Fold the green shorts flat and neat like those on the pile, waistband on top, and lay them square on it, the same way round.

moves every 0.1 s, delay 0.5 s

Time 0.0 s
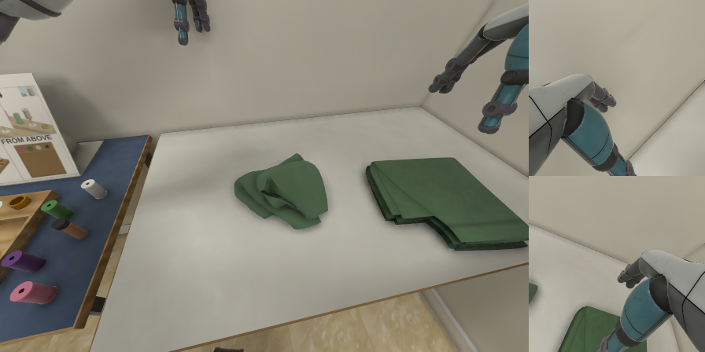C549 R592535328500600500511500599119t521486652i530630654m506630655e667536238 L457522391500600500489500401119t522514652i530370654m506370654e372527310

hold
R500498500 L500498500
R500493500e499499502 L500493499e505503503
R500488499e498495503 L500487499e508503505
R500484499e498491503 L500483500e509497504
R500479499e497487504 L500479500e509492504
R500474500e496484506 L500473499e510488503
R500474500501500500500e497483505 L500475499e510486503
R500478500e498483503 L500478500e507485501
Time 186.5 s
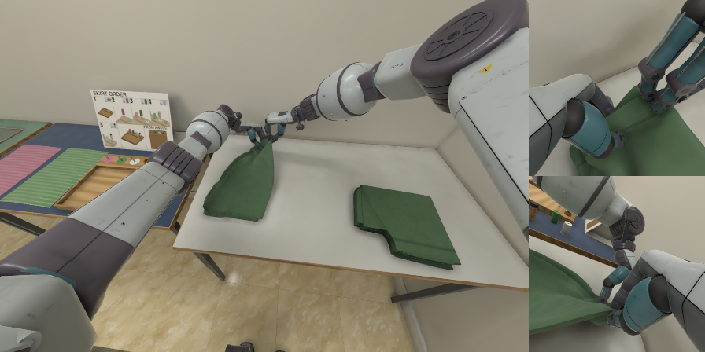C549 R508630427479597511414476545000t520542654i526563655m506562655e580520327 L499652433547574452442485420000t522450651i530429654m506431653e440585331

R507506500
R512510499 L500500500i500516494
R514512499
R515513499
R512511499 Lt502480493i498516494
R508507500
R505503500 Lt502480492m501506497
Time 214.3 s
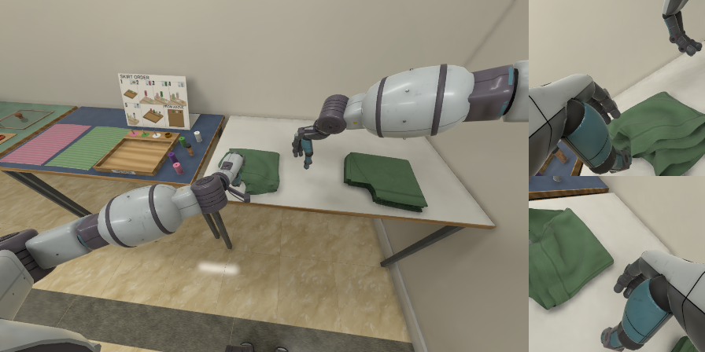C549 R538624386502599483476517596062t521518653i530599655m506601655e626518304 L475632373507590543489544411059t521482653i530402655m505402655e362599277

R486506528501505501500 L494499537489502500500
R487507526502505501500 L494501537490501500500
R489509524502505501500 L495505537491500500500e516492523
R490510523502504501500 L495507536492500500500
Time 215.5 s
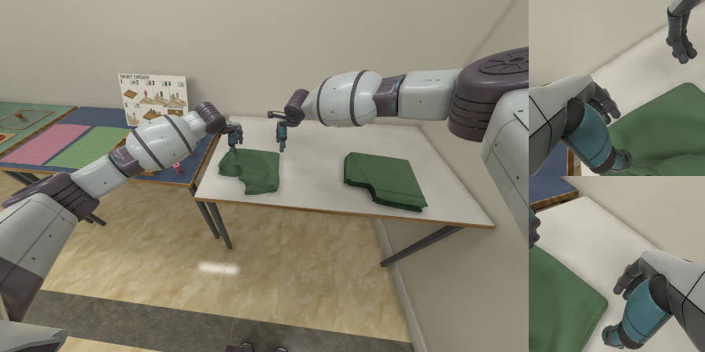C549 R520635420493599485498515599060t521518653i530598654m506599655e596533323 L468636417507600497483498401059t521482653i530402655m505402655e381587308

R493518499 L500518506
R495509499 L501510503501500500500
R498504500
L500502499
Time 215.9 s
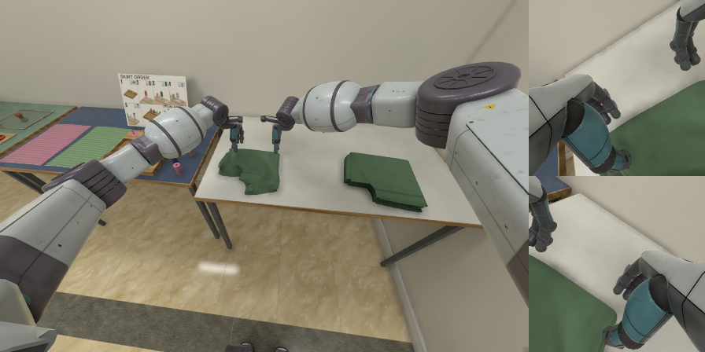C549 R514645426491599487503514599060t521518653i530598654m506599655e586540326 L468645429507599485483486402059t521482653i530402655m505402655e394587316

L499501500
hold
hold
R500501500 L500501500
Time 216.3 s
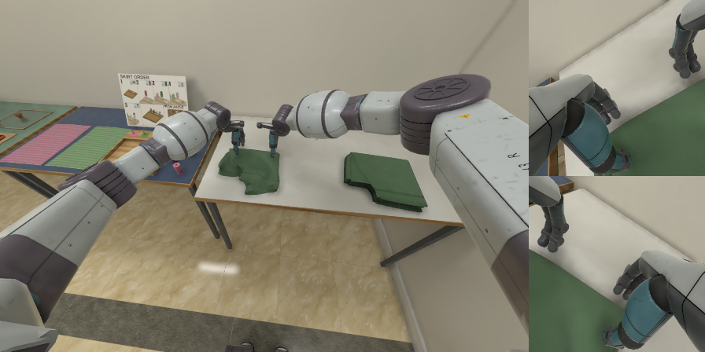C549 R511650426491599487504513599060t521518653i530598654m506599655e584543327 L468651431507599485483487402059t521482653i530402655m505402655e397589317

R501502500 L500502500
R500505500 L500505500
R500507500 L500507501e500499501
R500509500 L500509501
R500509500 L500508501
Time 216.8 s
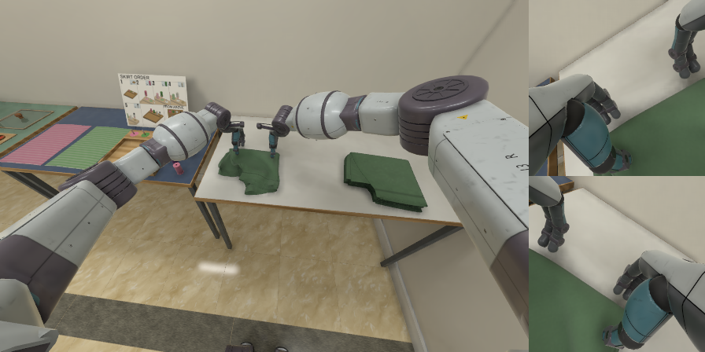C549 R511650426491599487504513599060t521518653i530598654m506599655e584544327 L468651431507599486483487402059t521482653i530402655m505402655e397589317

R500508500 L500508500
R500507500 L500507500
R500505501 L500505500
R500504501 L500503501
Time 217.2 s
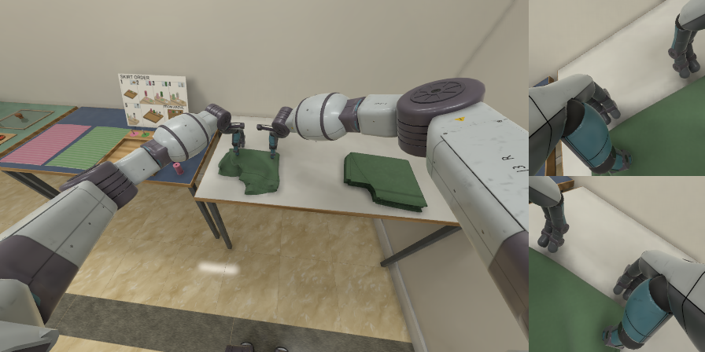C549 R512652426491599487504513599060t521518653i530598654m506599655e583545327 L468653431506599486483487402059t521482653i530402655m505402655e397589317

hold
Lm500499500
L500501500
R500500500 Lm500498500
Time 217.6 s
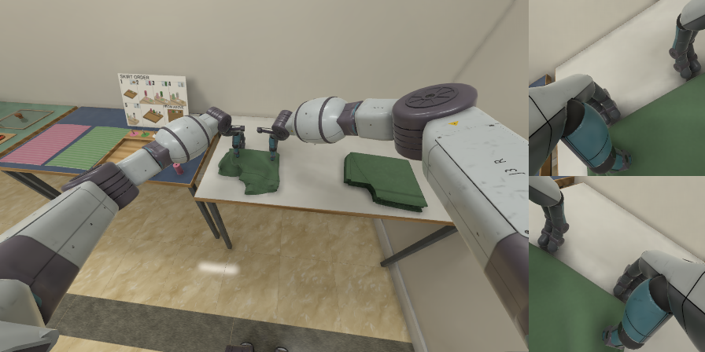C549 R511656426491599487504513599060t521518653i530598654m506599655e582547327 L468656431507599485483487402059t521482653i530402655m505402655e398590316

Rt500502500i500498500m500498500 L500501500t500498500i500502500m500501500
R500500499t500505500i500495500m500494500 L500501499t500494500i500505500m500505500
R500501498t500509500i500492500m500491500 L500501498t500491500i500508500m500509500
R500501498t500511500i500490500m500494500 L499501497t500489500i500510500m500510500
R500501497t500504500i500495500m500494500 L499501497t500495500i500503500m500501500
R500501497t500503500i500495500m500495500 L499500498t501485497i500509498m500503499
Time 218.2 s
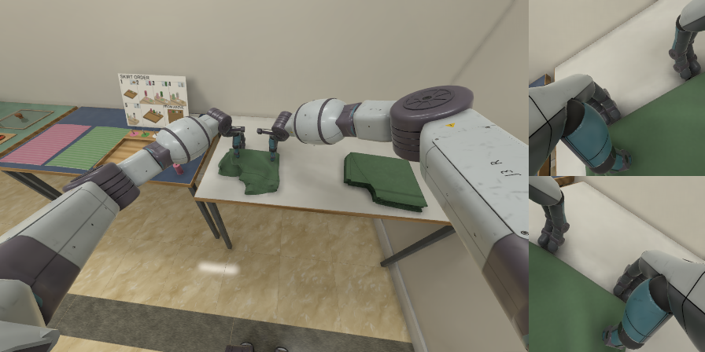C549 R512656426491599487504513599060t521518653i530598654m506599655e582548327 L468657431507599486483487402059t521482653i530402655m506403654e398590317

R500501497t500503499m500498499 L500500498t502476494i500515496m500507498
R499501497t501514497i500491498m500496498 L500501497t502476494i500515497m500509498
R499501496t502523494i500485496m500493497 L499501497i500511498m500507499
R500501497t502518496i500488497m500494499 L499501497t500496500i500504500m500504500
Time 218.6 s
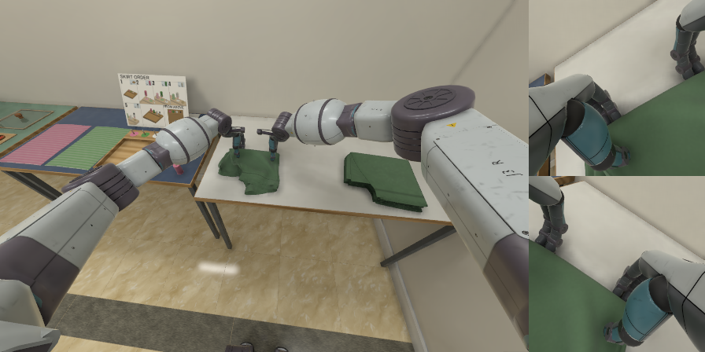C549 R512657425491599488504513599042t521527653i530589655m506590655e583547327 L468657430506599486483487402041t522473653i530412655m506412654e397591316

R500501498t501508498i500494499m500496500 Lt499502502i500500501
R500502499t500499501i500500501 L500502499t499505502i500499501m500501501
Rt499497502i500501501m500499501 Lt499505502i500499501
Rt499496502i500501501 Lt499505502i500499501
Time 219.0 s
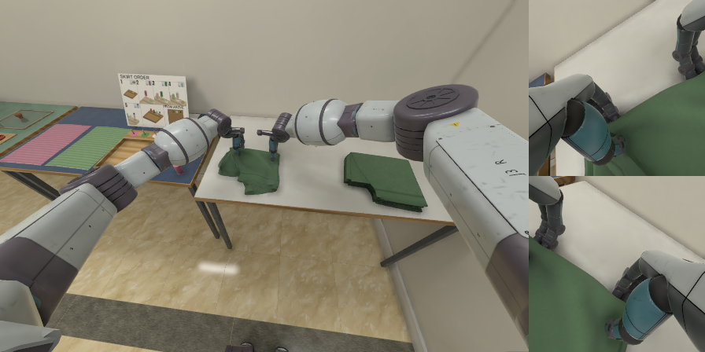C549 R511657424491599488504513599029t522535652i530582654m506585653e584547326 L467657429506599486483487402010t523452649i530425652m506418652e396591315

Rt500496502 Lt499505502i500499501
Rt500497501m500499500 Lm500501501
hold
Rt500498500m500499500
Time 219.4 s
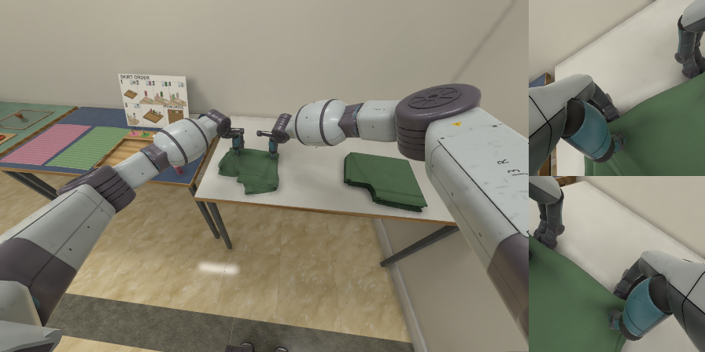C549 R511657423491599488504513599016t522543651i530577653m506581653e584547326 L467657429507599486483487402012t523455651i530424653m506421653e395591315

hold
Rt500498500i500500501 Lt500502500
Rt500498501
hold
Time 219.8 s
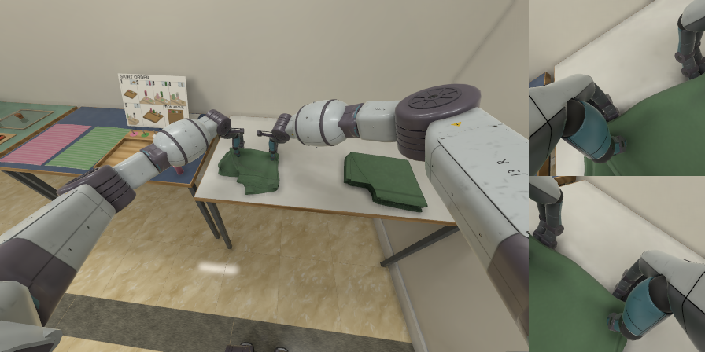C549 R511657423491599487504513599021t522538652i530579654m506580654e584547326 L467657428507599486483487402017t522459652i530423654m506422654e395591315

hold
Lt500502501
Rt500502499i500498499m500498500 L500501499t500500501i500501500m500501500
R500501499t501510498i500493498m500496499 Lt500492499i500506499m500503499
R500501497t502518495i500488496m500493498 L499501498t501484495i500511497m500506498
R500500497t502523492i500485495m500492497 L499501497t502478492i499515495m501509497
R500501497t502520493i500487496m500493498 L499500497t502481493i499513496
R500502497m500494498 L499501498
R501501497 L499501498m500505498
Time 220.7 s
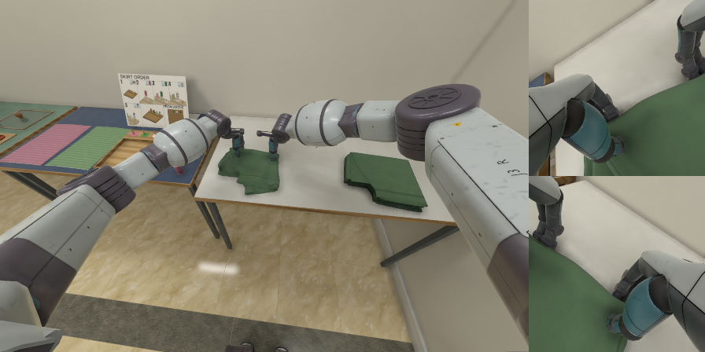C549 R511657423491599487504513599019t522539653i530577654m506579654e584547326 L467657428507599486483487402014t522458653i530424654m506423654e395591315

Rt502518493i499488496m500494498 Lt502482493i500513495m500506498
Lt502481493i500514495
Rt502519494 Lm500506498
R500502500t502519493m501494498
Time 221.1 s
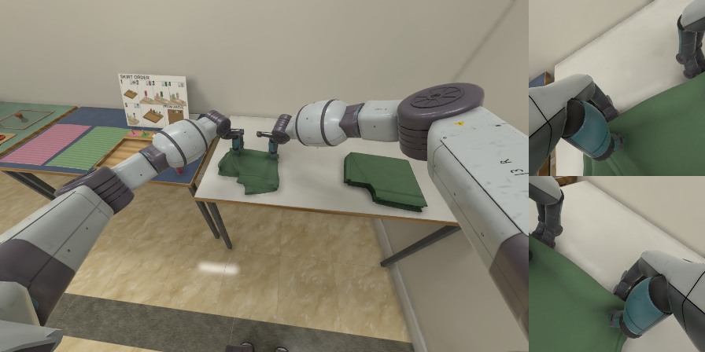C549 R511657421491599488503513599007t522546651i530572653m506574653e585546326 L467657427507599486483487402004t522452651i529429653m506427653e394591314

Ri500487495 Lm500507498
Rt502520492m501493498
Rt502520493 Lt502480493i500515495
hold
Ri499486495 Lm500507497
Lt502479492i499516494
Lm501508497
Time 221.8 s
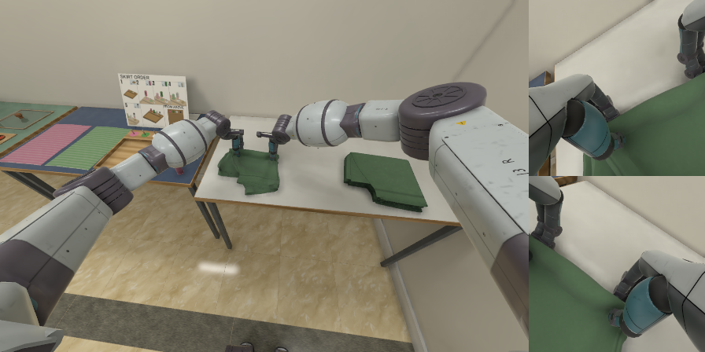C549 R511657421491599488504513599006t522546651i530572653m506573653e585546326 L467657427507599486483487402003t522452651i530429654m506428654e394591314

Rt502521492
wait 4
R501500500 L500500500
R501498500 L500497500
R500495499 L500493499
R500491499 L500490499t502478492
R500487500 L499487499
R500485500 L500486498
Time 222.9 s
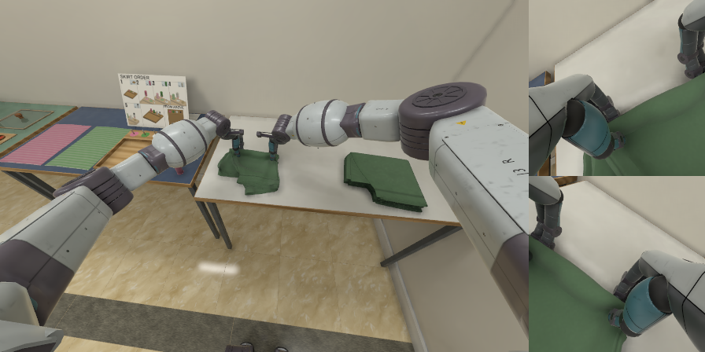C549 R511657421491599488504513599006t522546652i529572653m506573653e585546326 L467657427507599486483487402003t522453652i530429654m506429654e394591314

R500484499 L500485498i499516494
R500485498 L500485498500499500500m500508497
R501485498500501500500i500486495e503487499 L500485497
R501485498500502501500e504487499 L500485496500499500500
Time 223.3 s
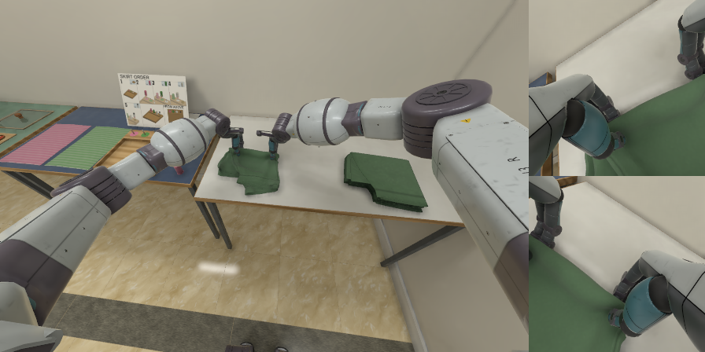C549 R511654420491599488504513599006t522546652i529571653m506572653e587543326 L467654426507599486483487402003t522453652i530429654m506429654e393590314

R500485497m500493498 L499485496500499499500t502477491i499517494m500508496
R500487495500501500500 L500486496500499499500e492494499
R499485496501501500500i499486495 L500485496501499500500e493493499
R499486495t502522492 L500485495501499500500m501508496e494494498
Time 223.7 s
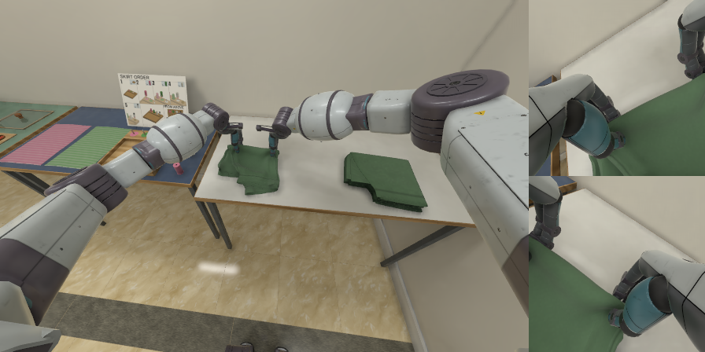C549 R511647420491599488504513599006t522546652i529571653m506572653e588539325 L467647425507599486484487402003t522453652i530429654m506429654e391588313

R500486494500501500500 L499487494500498499500
R500486494500502501500i500485495 L499487494
R499488494 L500489494
R500490495500501500500m500493497 L500490495500499500500
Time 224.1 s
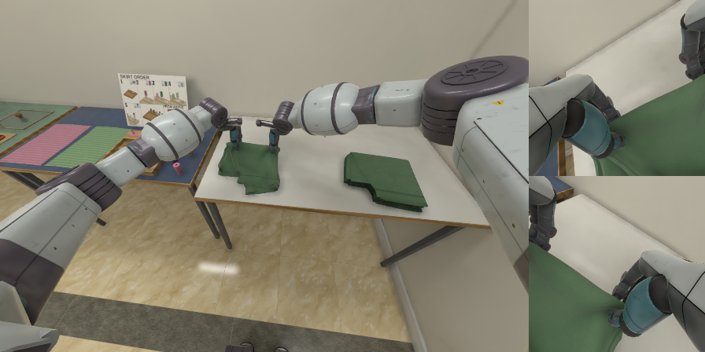C549 R511640418490599489506512599006t522545652i530571654m506572653e591534325 L467640424508599487485488402003t522453652i530430655m505429654e388585313

R500493496t502523491i499485494 L500492497
R500496497 L500495498
R500498499t502524491
hold
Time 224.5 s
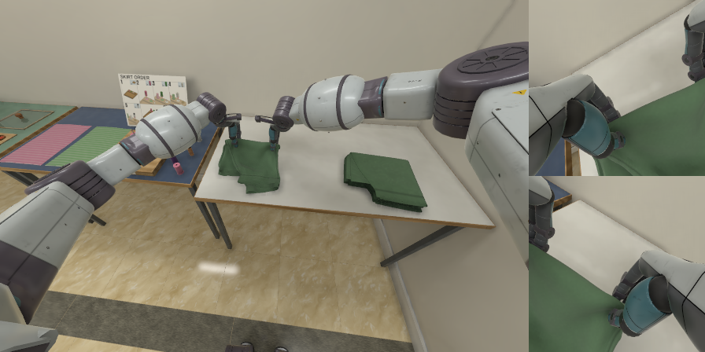C549 R511635416489599490508511599006t522545652i530570654m506572653e593530324 L467635421509599488487489401003t522453652i530430655m506429654e385584312

hold
Rm501492497
hold
R500499499 L500499499
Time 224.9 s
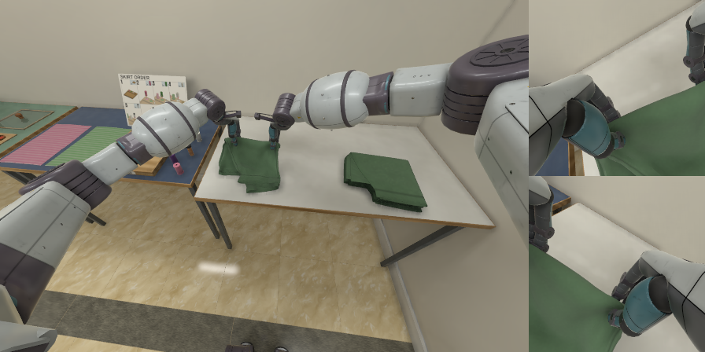C549 R511632415489599490509511599006t522545652i530570654m506572653e594528323 L467632420509599488488489401003t522453652i530430655m506429654e384584312

R499498499 L499497498
R499494497 L499494497
R499491495 L499491496
R499487493501500500500 L498487493
R499484491 L498484491501500500500
R498481489 L499481490
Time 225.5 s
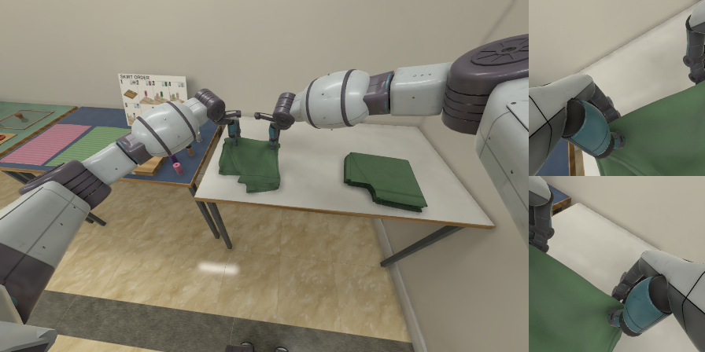C549 R511632415489599490508511599006t522545652i530570654m506571653e594528323 L467632420509599488488489401003t522453652i530430655m506429654e384584312

R498480489500501500500 L499479488500501500500
R499479488 L499478488
R500478487 L499479488e490490498
R500479487500500500500e507483494 L500479487500500500500e490490497
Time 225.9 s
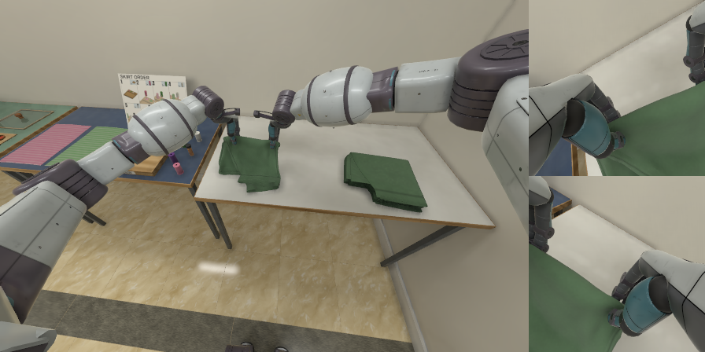C549 R510627412489599491508510599006t522545652i530570654m507571653e596524322 L466628417509599488488490401003t522453652i530430655m506429654e381582310

R500480487 L500479487e491492497
R500479487500500500500 L500478487e492492497
R500480487 L500480486500500500500
R501479487 L501479487
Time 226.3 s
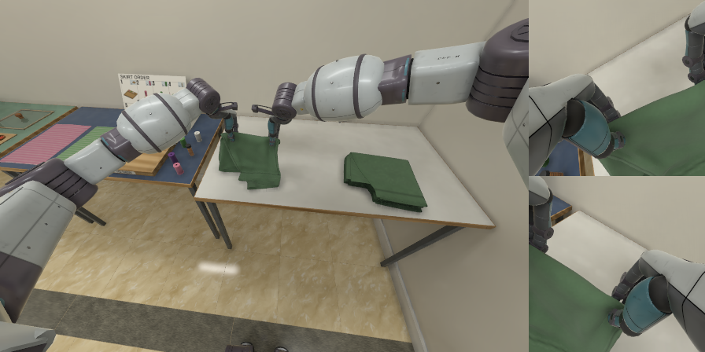C549 R510618407489599492509509599006t522545652i530570654m507571653e600518320 L466618412509599489487491401003t522453652i530430655m506429654e377579309

R502480486 L502480486
R503480486 L503480486
R504480486 L504480485
R505481486 L505481485
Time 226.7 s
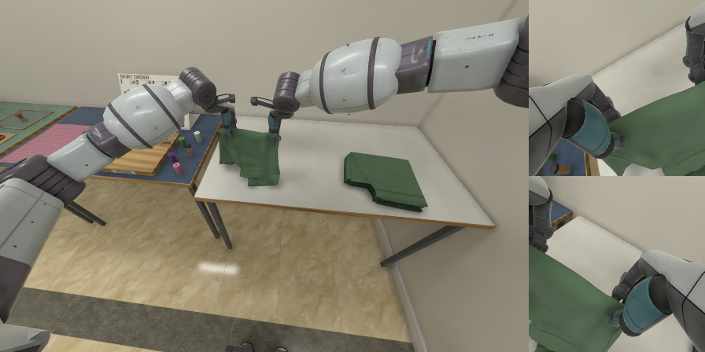C549 R510609401489599493510508599006t522545652i530570654m507571653e603511317 L466609406509599490487491401003t522453652i530430655m506429654e374575308

R506482485499499500500 L506481485
R508481486e512486489 L508482485499499500500
R510483486e514487489 L510484485
R512486487e514490487 L512486486e502496503
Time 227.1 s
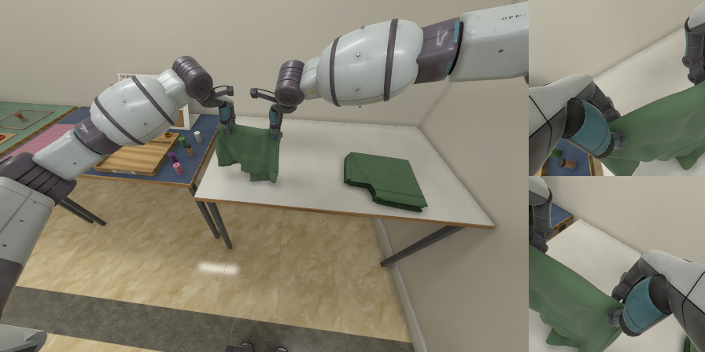C549 R511600395489599493510508599006t522545652i530570654m507571653e608506313 L467600400509599491487492401003t522453652i530430655m506429654e372573307

R514489488 L514488488e504495506
R513492489 L513492490
R510493492500499500500 L511493492
R507495495 L508495494
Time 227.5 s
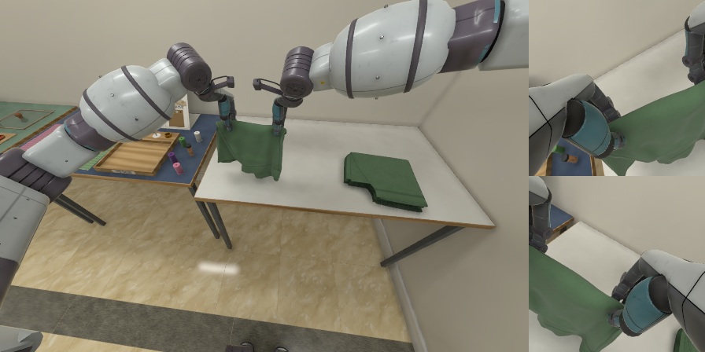C549 R514593389489599492509509599006t522545652i530570654m507571653e613501308 L470593394509599490488492401003t522453652i530430655m506429654e372570308

R505497497 L505497496
R502498498
hold
hold
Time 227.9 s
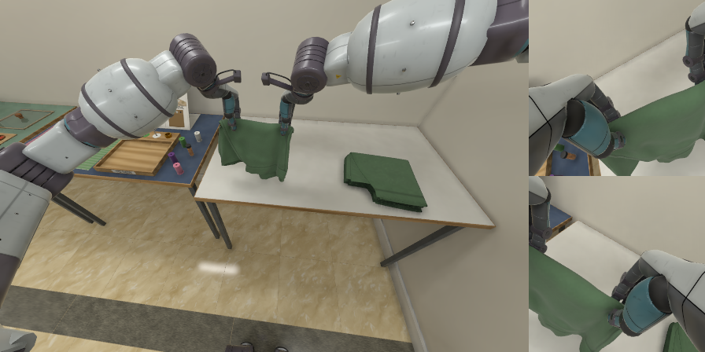C549 R519588384489599492509509599006t522545652i530570654m507571653e619499304 L475588389509599490488491401003t522453652i530430655m506429654e373569310

hold
hold
hold
hold
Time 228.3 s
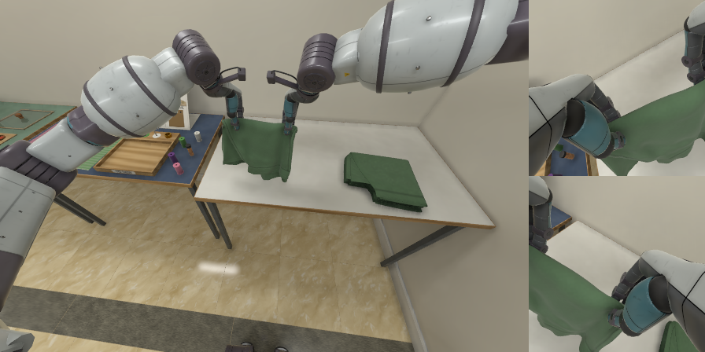C549 R521587383489599492508509599006t522545652i530570654m507571653e621499302 L477587387509599490488491401003t522453652i530430655m506429654e374569311

hold
hold
hold
hold
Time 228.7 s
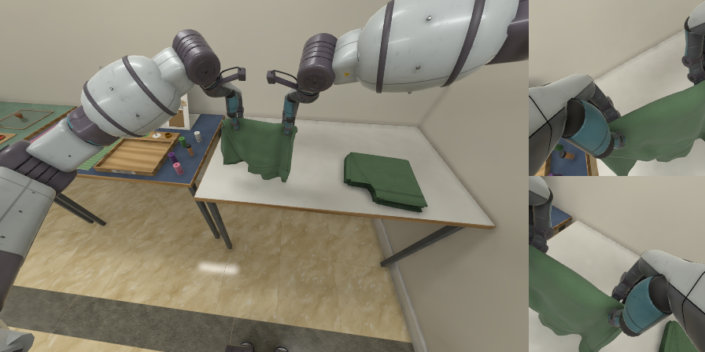C549 R521587383489599492508509599006t522545652i530570654m507571653e621499302 L477587387509599490488491401003t522453652i530430655m506429654e374569311

hold
hold
hold
hold
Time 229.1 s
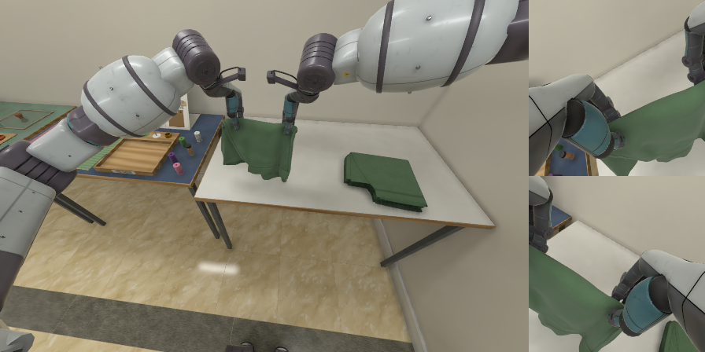C549 R521587383489599492508509599006t522545652i530570654m507571653e621499302 L477587387509599490488491401003t522453652i530430655m506429654e374569311

hold
hold
hold
hold
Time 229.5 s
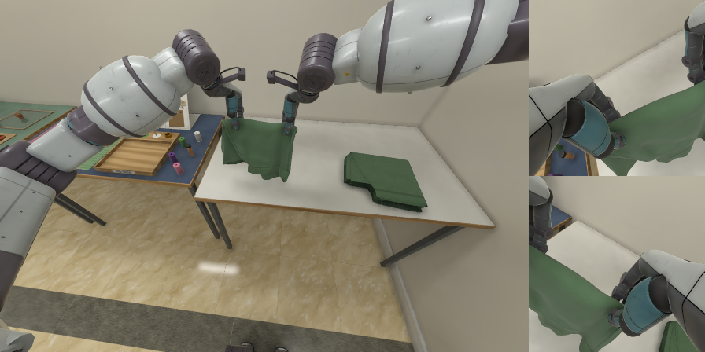C549 R521587383489599492508509599006t522545652i530570654m507571653e621499303 L477587387509599490488491401003t522453652i530430655m506429654e374569311

hold
hold
hold
hold
R501499500 L501500499
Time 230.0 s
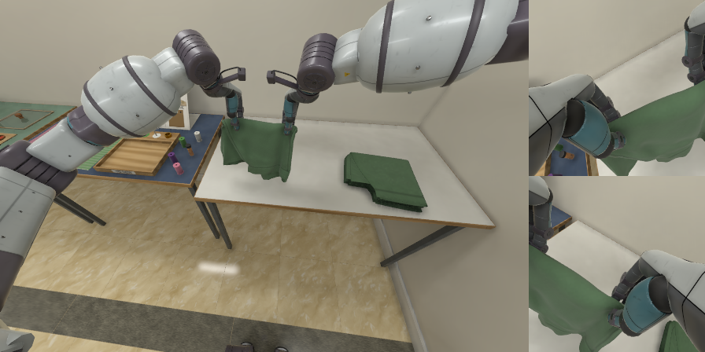C549 R521587383489599492508509599006t522545652i530570654m507571653e621499303 L477587387509599490488491401003t522453652i530430655m506429654e374569311

R503499499 L503500499
R506500498 L506499498
R508500497 L508499497
R511499496 L510499495500499500500
R513499495 L513500494
R516499493 L516499494
R519500492e515500487 L519499493
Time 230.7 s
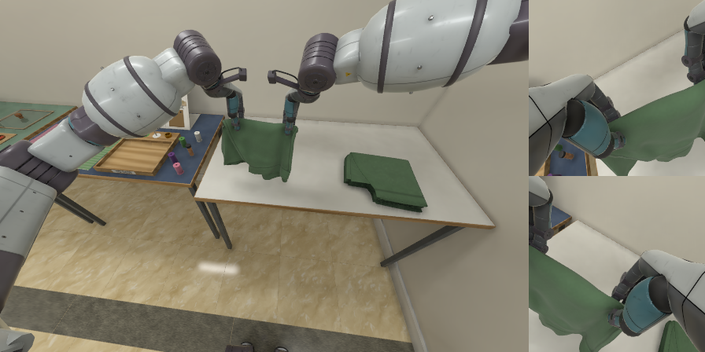C549 R522587382489599492508509599006t522545652i530570654m507571653e622499302 L478587387509599490488491401003t522453652i530430655m506429654e375569311

R522500492e516499485 L522499491
R524500491499499500500e518500483 L524500490
R526500490 L526500490
R527498490 L527499490
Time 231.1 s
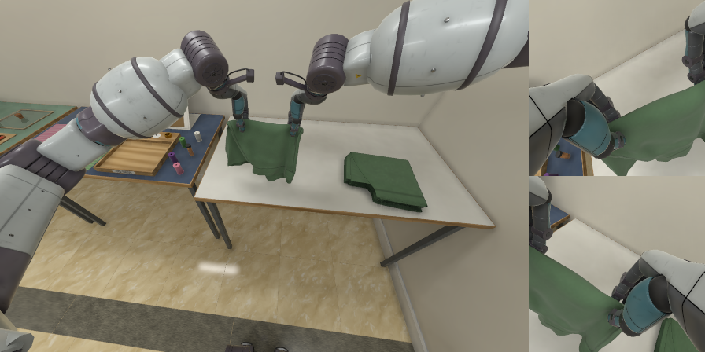C549 R528587380489599492508509599006t522545652i530570654m507571653e627499298 L484587384509599490489491401003t522453652i530430655m506429654e379570314

R527499490 L527500489500499501500e520499512
R527500490 L528499489e520499512
R527500490500499500500 L528499489e521501511
R527500489 L527500489e522502510
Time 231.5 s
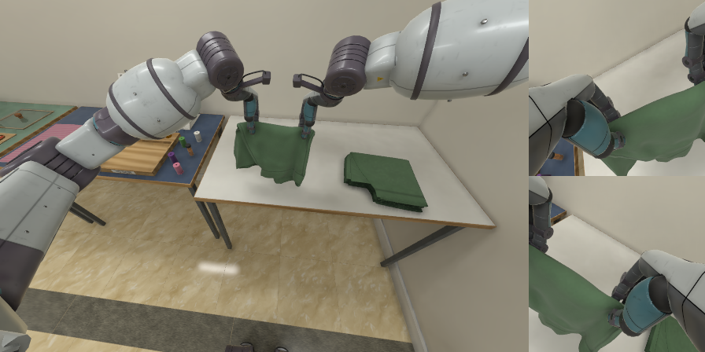C549 R538587376489599492507509599006t522545652i530570654m507571653e635499291 L494587380509599490489491401003t522453652i530430655m506429654e385571318

R527499490 L527499490e522501510
R527499490 L527499490e523501510
R527500490 L527501489e523502510
R527499490 L528500489500499500500e524501510
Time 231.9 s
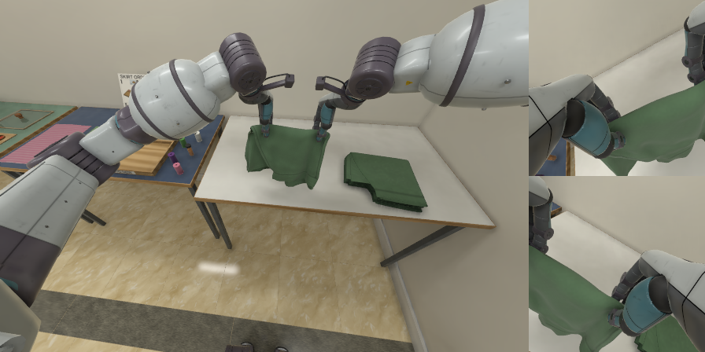C549 R550587372489599492507509599006t522545652i530570654m507571653e644502281 L506587376509599490490491401003t522453652i530430655m506429654e394572323

R527500489499499499500 L528499489
R527499490 L527499489
R527499490e514508476 L527500489
R527499490e514506474 L527500489
